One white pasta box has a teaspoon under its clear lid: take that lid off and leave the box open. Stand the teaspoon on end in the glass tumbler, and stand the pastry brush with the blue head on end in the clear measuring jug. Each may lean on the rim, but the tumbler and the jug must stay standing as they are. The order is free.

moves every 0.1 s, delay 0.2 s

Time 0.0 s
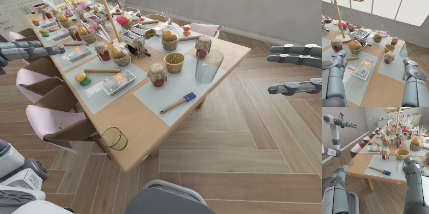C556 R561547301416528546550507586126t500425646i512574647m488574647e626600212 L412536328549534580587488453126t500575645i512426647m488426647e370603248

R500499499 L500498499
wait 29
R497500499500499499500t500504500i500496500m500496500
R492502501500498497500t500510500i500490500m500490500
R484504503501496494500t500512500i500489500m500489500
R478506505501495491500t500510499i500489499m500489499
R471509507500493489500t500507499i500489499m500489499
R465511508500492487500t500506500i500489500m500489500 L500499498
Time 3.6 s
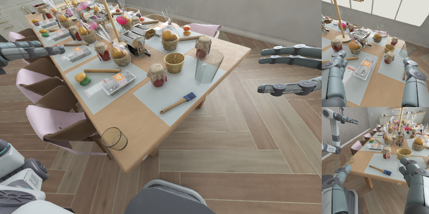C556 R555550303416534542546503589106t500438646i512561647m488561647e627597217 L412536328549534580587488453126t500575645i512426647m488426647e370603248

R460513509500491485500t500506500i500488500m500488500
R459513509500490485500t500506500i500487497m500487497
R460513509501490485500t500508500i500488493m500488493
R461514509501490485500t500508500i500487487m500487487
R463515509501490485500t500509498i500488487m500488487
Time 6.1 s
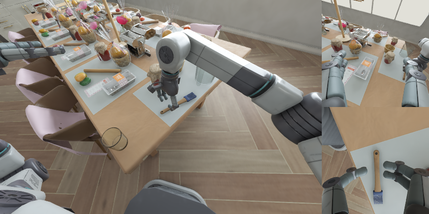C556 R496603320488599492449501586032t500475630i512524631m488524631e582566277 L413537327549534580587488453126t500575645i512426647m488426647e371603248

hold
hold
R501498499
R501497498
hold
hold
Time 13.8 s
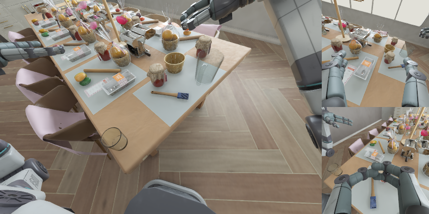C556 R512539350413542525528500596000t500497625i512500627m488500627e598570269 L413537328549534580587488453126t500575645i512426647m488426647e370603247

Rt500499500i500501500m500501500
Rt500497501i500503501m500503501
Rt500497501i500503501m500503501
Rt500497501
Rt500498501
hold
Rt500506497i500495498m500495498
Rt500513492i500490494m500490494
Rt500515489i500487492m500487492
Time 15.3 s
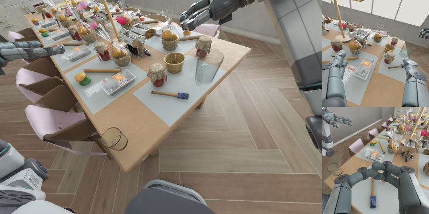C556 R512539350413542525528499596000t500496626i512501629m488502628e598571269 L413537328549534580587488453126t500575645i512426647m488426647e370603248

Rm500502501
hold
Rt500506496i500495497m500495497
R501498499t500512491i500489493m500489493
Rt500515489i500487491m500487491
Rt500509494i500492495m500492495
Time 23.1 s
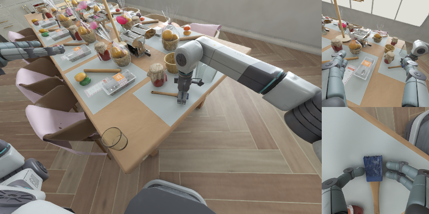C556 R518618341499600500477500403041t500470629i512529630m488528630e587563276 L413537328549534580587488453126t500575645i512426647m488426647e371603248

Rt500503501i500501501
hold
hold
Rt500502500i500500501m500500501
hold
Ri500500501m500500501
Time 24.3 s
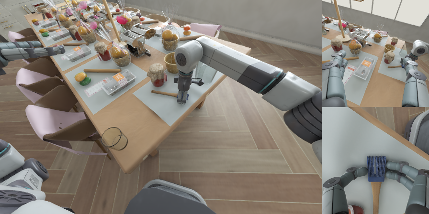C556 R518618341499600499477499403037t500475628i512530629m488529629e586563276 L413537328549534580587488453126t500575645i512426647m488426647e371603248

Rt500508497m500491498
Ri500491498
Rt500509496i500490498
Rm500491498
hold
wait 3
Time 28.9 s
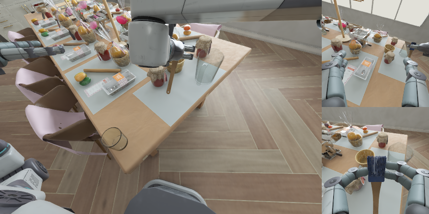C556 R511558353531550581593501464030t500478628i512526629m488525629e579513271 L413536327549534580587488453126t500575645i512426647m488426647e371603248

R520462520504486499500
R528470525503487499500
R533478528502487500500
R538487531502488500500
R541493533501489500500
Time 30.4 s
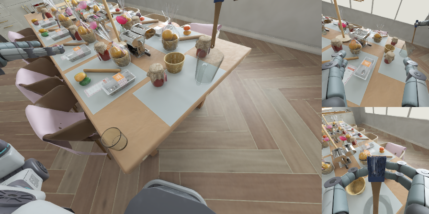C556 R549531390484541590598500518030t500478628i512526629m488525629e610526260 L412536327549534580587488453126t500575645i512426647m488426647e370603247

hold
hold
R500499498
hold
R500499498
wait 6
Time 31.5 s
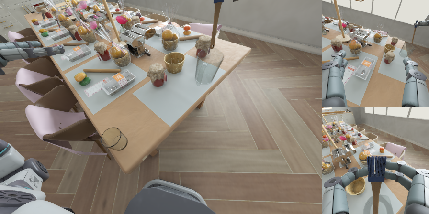C556 R548532389484541590598500518030t500478628i512526629m488525629e610526260 L412537327549534580587488453126t500575645i512426647m488426647e370603247

hold
hold
hold
hold
hold
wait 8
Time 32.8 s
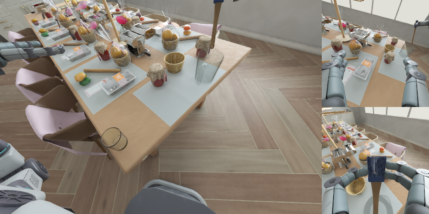C556 R548532389484541590598500518030t500478628i512526629m488525629e610526260 L412537327549534580587488453126t500575645i512426647m488426647e370603247

R502505497501499500500e502502499
R503512495503500500500
R505523494506500501500
R506533493508500501500
R506543492508500502500
R504545492508500502500
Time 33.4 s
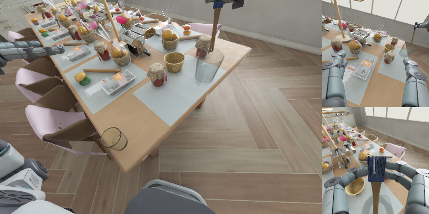C556 R549537388483536592598500518030t500478628i512526629m488525629e614527258 L412536327549534580587488453126t500575645i512426647m488426647e370603248

R503545494507500501500
R502541496505500501500
R501536497504500501500
R501529497503500500500e500521501
R501521498
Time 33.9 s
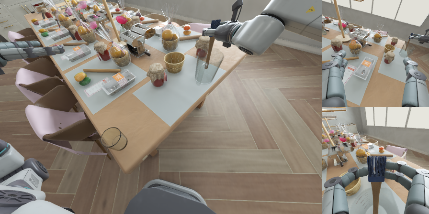C556 R551563386482523596598500518030t500478628i512526629m488525629e620545255 L412536327549534580587488453126t500575645i512426647m488426647e370603247

R500513498
R500509499
R501505499
R501501499
hold
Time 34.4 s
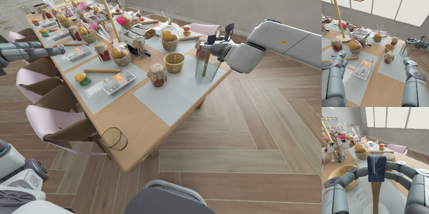C556 R551573386482521596598500518030t500478628i512526629m488525629e621550255 L412537328549534580587488453126t500575645i512426647m488426647e371603248

hold
hold
hold
R501498499
hold
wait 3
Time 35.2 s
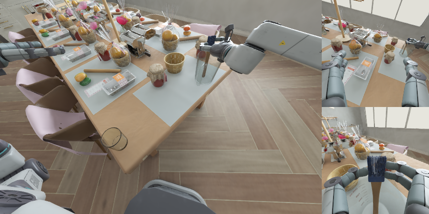C556 R551573386482521596598500518030t500478628i512526629m488525629e621550255 L412537328549534580587488453126t500575645i512426647m488426647e370603248

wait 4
Rt500509497i500492499m500492499
Rt500502507i500501509m500501509
Rt500477519i500521518m500522518
Rt500456517i500539515m500540515
Rt500456509i500538507m500539507
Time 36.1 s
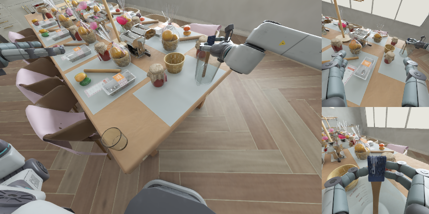C556 R551573386482521596598500518032t500478630i512528633m488526633e621550255 L412537328549534580587488453126t500575645i512426647m488426647e370603248

Rt500469499
Rt500485497i500509499
Ri500506499m500506499
hold
Rt500498500
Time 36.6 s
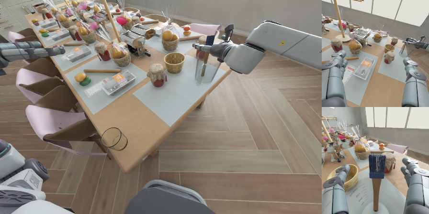C556 R551573386482521596598500518126t500427646i512571647m488570647e621550255 L412537328549534580587488453126t500575645i512426647m488426647e370603248

Rm500501500
hold
hold
hold
hold
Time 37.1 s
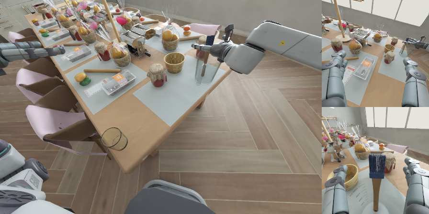C556 R551573386482521596598500518126t500425646i512574646m488574647e621550255 L412537328549534580587488453126t500575645i512426647m488426647e370603248

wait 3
R502496496 L501500500499500501500t500496500i500504500m500504500
R502493492 L502502503498501502500t500490500i500510500m500510500
R503489487 L503504506497502503500t500492502i500502501m500502501
R503485483 L504507508496503505500t500486504i500510503m500510503
R504481478 L505510511494503507500t500499499i500503499m500503499
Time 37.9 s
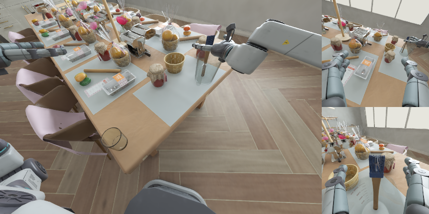C556 R552571383482521596598500518126t500425646i512574646m488574647e622549253 L413538329549538579587488452117t500567646i512433647m488433647e369601248

R505478473 L505513514493504507500i500502499m500502499
R505479471501498501500e514490481 L506514516492504508500t500503497i500499498m500499498
R503481470501497501500t500503500i500497500m500497500 L507515517491505509500t500499500
R499488471501494501500t500509500i500491500m500491500 L507514517492505509500t500485503i500512502m500512502
R496494471501490501500t500511500i500488500m500488500 L506515517492504508500t500499500i500501500m500501500
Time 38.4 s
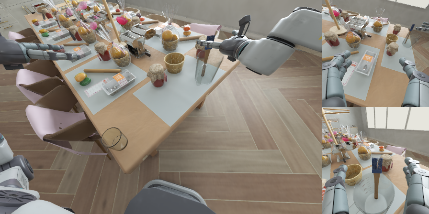C556 R554562370480520596598500520126t500425646i512573647m488573647e630545244 L416547338548555569584493446111t500564646i512436647m488436647e363591250

R493500470501486502500t500510500i500489500m500489500 L507515517492504509500t500493501i500506501m500506501
R490505471502484502500t500508500i500496500m500496500 L507514516492504509500t500506498i500496499m500496499
R488509472502482502500i500496500m500496500 L507514516492505508500i500497499m500497499
R486511471502481502500t500501501i500495501m500496501 L507515517491505508500
R486510472502481502500t500496500i500499500m500499500 L507515517492504509500
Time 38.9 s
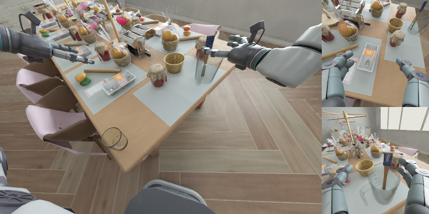C556 R548563354456517588590502544103t500440646i512560647m488560647e636544232 L419556347543572555580497440104t500561646i512439647m488439647e357575254

R487510472503481502500t500501499i500500499m500499499e494453496 L507515517492504509500
R489509472503482502500t500509500i500493500m500494500 L506517517492505508500
R487512471502481502500t500502499i500500499m500500499 L505519517492504508500
R487511472501481502500i500502500 L506523517492504508500
R487511472501481502500m500503500 L507529518492505508500
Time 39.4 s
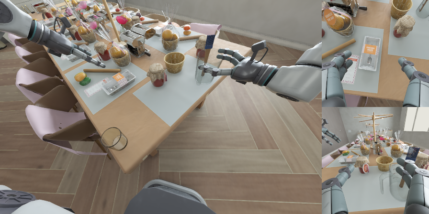C556 R541568340431512571572502569094t500444646i512555647m488555647e636529228 L422565356536585540575499434108t500563646i512438647m488438647e354551257

R486511473502481502500t500499500 L508534518492505508500
R486511473502481502500 L508537518493504508500
R486510473502482502500 L508534515494504507500
R487509474502483502500 L506527511495503505500
R488508477502485502500 L504518507497502503500
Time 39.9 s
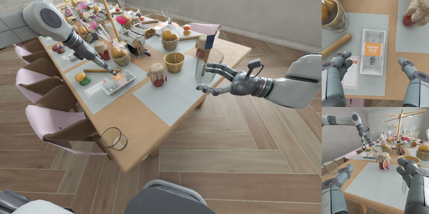C556 R533575324409507541541502591100t500441646i512558647m488558647e632524231 L425585366523595522569500428108t500563646i512438647m488438647e366518270

R490506481502488501500 L502511504499501502500
R494503486501491501500 L501504501
R496501491501494501500 L501500500500500501500
R498500495 L500498499
R500500498 L500498498500500500500
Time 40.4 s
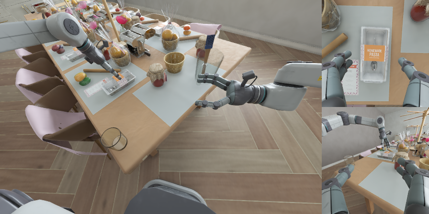C556 R528578315403504523523500597100t500441646i512558647m488558647e631525235 L426591369520596519568500427108t500563646i512438647m488438647e370517275

hold
hold
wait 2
L500497498
L500496498
L500496498
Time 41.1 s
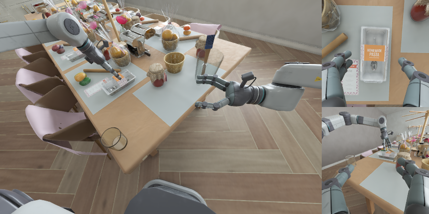C556 R528579315402503522522500598100t500441646i512558647m488558647e631525236 L426591369520596519568500427108t500563646i512438647m488438647e371517275

hold
hold
hold
hold
hold
hold
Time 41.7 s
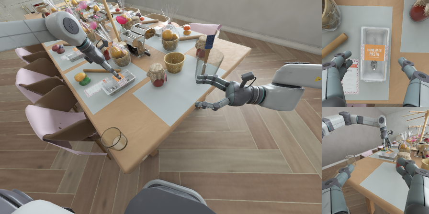C556 R528579315403503522522500598100t500441646i512558647m488558647e631525236 L426590369520596519568500427108t500563646i512438647m488438647e371517275

hold
hold
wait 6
L500502499t500497500i500502500m500502500
L500506499t500496500i500501500m500501500
L500513499t500492501i500504501m500504501
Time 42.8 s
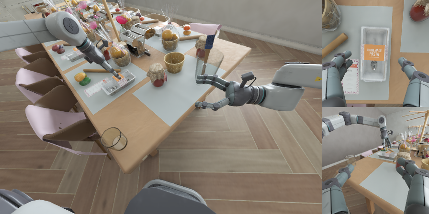C556 R528578315403503522522500598100t500441646i512558647m488558647e631525236 L426591369520596519568500427107t500562646i512438647m488438647e371517275

L500518499t500501500i500500499m500500499
L499523499t500499500i500502500m500502500
L499524499t500496501i500505501m500505501
L500522499500499500500t500501500i500501500m500501500
L500517499t500498500i500503500m500503500
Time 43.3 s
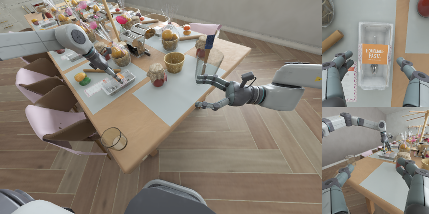C556 R528579315403503522522500598100t500441646i512558647m488558647e631525236 L426600369520596518568500427101t500558646i512441647m488441647e371519276

L500510499t500499499i500503499m500503499
L500505498t500497499
L500501498t500498500i500504500m500504500
Lt500497500i500504500m500504500
Lt500500501i500502500m500502500
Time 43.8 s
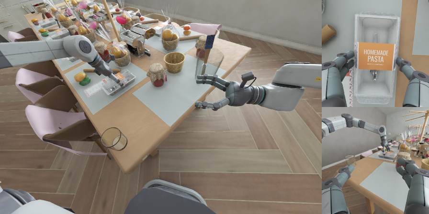C556 R528578315403503522522500598100t500441646i512558647m488558647e631525236 L425608369520596519569500427092t500555645i512446646m488446646e371521278

Lt500496500i500504500m500503500
Lt500492501i500506501m500506501
L501498499t500491501
L501497499t500490500i500508500m500508500
L500495499i500509500
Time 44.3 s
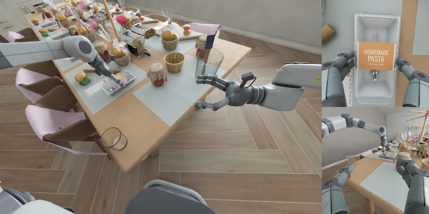C556 R528579315403503522522500598100t500441646i512558647m488558647e631525236 L425608369520596519569500427090t500554646i512447647m488448647e371521278

L500491499
L501486498m500506500
L503479497500502500500
L505473495500504500500
L510469492500506500500
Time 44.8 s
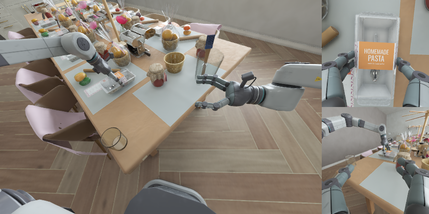C556 R528578315402503522522500598100t500441646i512558647m488558647e631525236 L426603369520596518568500426089t500554646i512448646m488449646e371520277

L514467489500509500500
L518464487500512500500
L521462485500514500500
L523463483500514500500
L524465482500514500500
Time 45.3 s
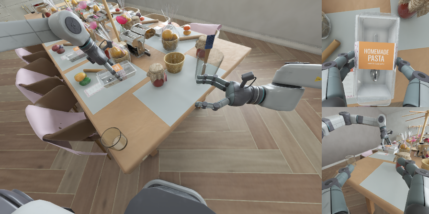C556 R528578315403503522522500598100t500441646i512558647m488558647e631525236 L434586363523596515553500415089t500554646i512448646m488449646e371515274

L527470480500515500500
L531477478500515500500
L536486475500514500500
L540492472500514500500
L543496469500515500500
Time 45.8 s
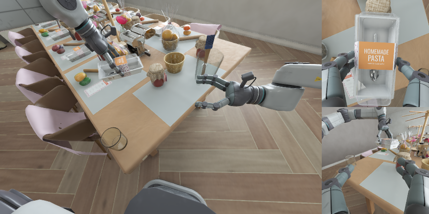C556 R528579315402503522522500598100t500441646i512558647m488558647e630525236 L449573353526596508529500404089t500554646i512448646m488449646e374510274

L543499469499515500500
L543500469499514500500
L545500468500514499500
L544499468500515499500
L542499470500514500500
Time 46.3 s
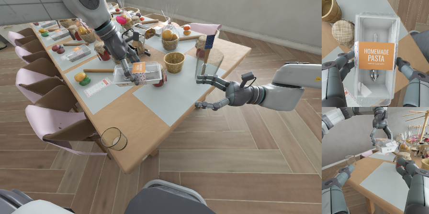C556 R528579315403503522522500598100t500441646i512558647m488558647e630525236 L473573336527596501502500400089t500554646i512448646m488449646e382504279

L539499472500513500500
L534499476500511499500
L523499483500508499500
L514499488500505499500
L506499494
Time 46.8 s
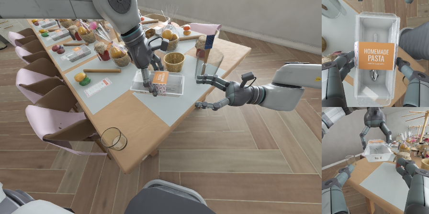C556 R528579315403503522522500598100t500441646i512558647m488558647e630525236 L491573324527596495482500402089t500554646i512448646m488449646e391500283

hold
L500498500500500500500
hold
hold
L499499499
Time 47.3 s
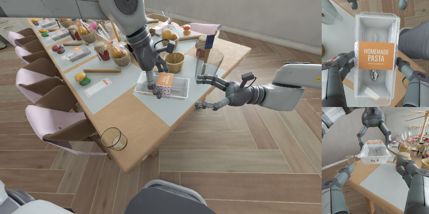C556 R528578315403503522522500598100t500441646i512558647m488558647e630525236 L494573322527596494479500402089t500554646i512448646m488449646e394499284

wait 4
R499498499t500502500
R495499500i500499500 Lt500485500i500511500m500510500
R491500500501499501500t500506500i500496500m500497500 Lt500483500i500513500m500511500
R484501502t500501500i500498500m500498500 Lt500482500i500514500m500513500
R478501504501500502500t500503500i500495500m500496500 Lt500483500m500512500
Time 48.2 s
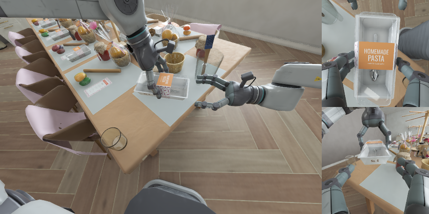C556 R526579315402503522522500598098t500443646i512558647m488558647e630526237 L493573322527596494479500402088t500554646i512448646m488449646e394499284

R473500504i500495500m500496500 Lt500484500i500513500
R473499504t500502500m500496500 Lt500485500m500510500
R473498504t500502500i500500501m500496500e486502520 Lt500486500i500511500
R474499504t500501500i500498500m500499500 Lt500487500m500509500
R478499504t500507500i500492500m500494500 Lt500488500i500510500m500508500
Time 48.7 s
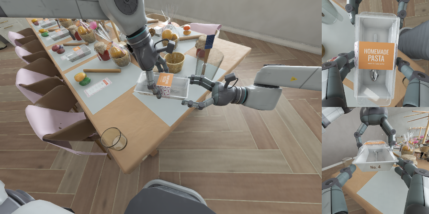C556 R514579317402501521521499598089t500446646i512552647m488553647e625529246 L493573322527596494479500402088t500554646i512448646m488449646e394499284

R482500503t500509500i500490500m500493500
R487498502t500512500i500489500m500490500 Lt500489500i500509500m500507500
R491498500t500511500i500489500m500491500 Li500508500
R495498499t500509500m500494500 Lt500490500m500506500
R497498499t500513499i500483499m500491499 Li500508501
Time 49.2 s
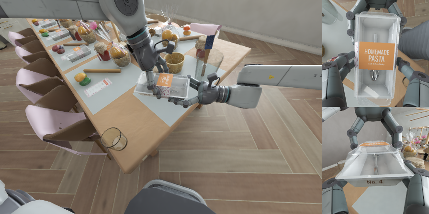C556 R505580320402501521521499598076t500453646i512548647m488545647e621530251 L493573322527596494479500402088t500555645i512449646m488450646e394500284

Rt500514498i500482499m500491499 Lt500491501i500507501m500505501
Rt500516498i500481499m500490499
Rt500516498i500481499
Lt500487500i500509500m500508500
Lt500484500i500512500m500510500
L501498498t500482500i500514500m500512500
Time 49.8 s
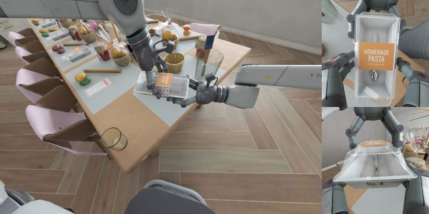C556 R504580320402501522522500598070t500456645i512547646m488540646e620531252 L493573322527596494479500402088t500554645i512449646m488450647e394500284

L501497498t500481500
L502496498m500512500
L502495499
L501494499
L501493498
L501492498
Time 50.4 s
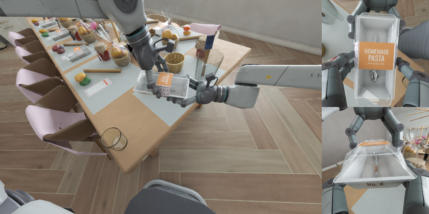C556 R504580320402500522522500598070t500456645i512546646m488540646e620531252 L493572322527596494479500402088t500554646i512449646m488450647e394499284

L501492499
Rt500517498i500478498m500494500 L500491499
Rt500517498i500477498m500497500 L498488499
Rm500494499 L495484499
Rt500515498i500478497m500494499 L490483499
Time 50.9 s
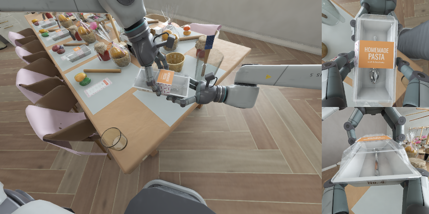C556 R503580320402501521521500598060t500461645i512544647m488531646e620530252 L493569322527596494479500402087t500554646i512449646m488451647e394499283

Rt500507499i500485498m500493499 L486484501
Rt500489502i500509501m500509501 L487488500
Rt500487502i500513502 L491491500
hold
hold
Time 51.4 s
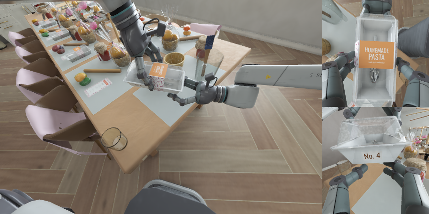C556 R503580320402501521521499598047t500467645i512532646m488532646e620530252 L488562323527596494479500402087t500554646i512449646m488451647e389499280

hold
hold
hold
hold
hold
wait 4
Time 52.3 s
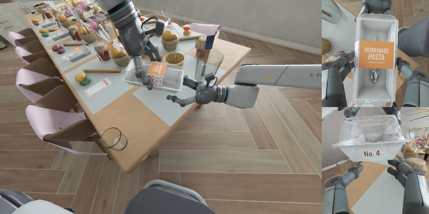C556 R503580320402501521521499598055t500463645i512536647m488536646e620530252 L488561323527596494479500402087t500554646i512449646m488451647e389499280

R500499499501500502500t500498500i500502500m500503500
R500499499501500504500t500492500i500508500m500508500 L501498499500500499500
R500499499501500507500t500487500i500513500m500513500 L502498499
R500498499502500510500t500487500i500513500m500513500 L503498499499500499500
R500499500503500512500 L504499499499500498500
R499499500504500514500 L504499499499500498500
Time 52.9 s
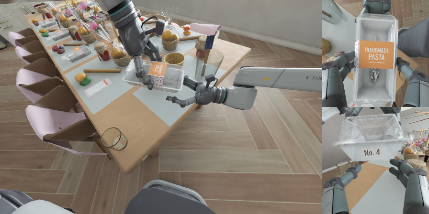C556 R503580320402495521521500598069t500456645i512543647m488543646e621534252 L488561323528596494479500402087t500554646i512449646m488451647e389499280

R499499499504500515500 L503499499499500498500
R499498499504500515500 L504498499499500498500
R499498500504500515500 L504498499499500497500
R499499500504500515500 L505498499
R499499500503500515500 L504499499499501498500
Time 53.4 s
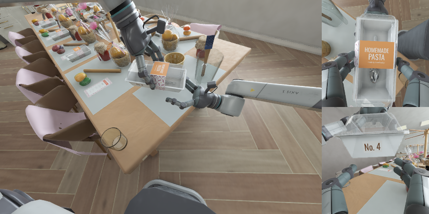C556 R503579320407470520521499598086t500448645i512551647m488551646e621551255 L490561323531595492479499402087t500554646i512449646m488451647e389500281

R499498499503500515500 L504499499499501498500
R499498499504500514500 L504499499499500498500
R498497499503500513500 L504499499499500498500
R499494500502500510500 L503500499
R500492499502500507500 L502501499500500499500
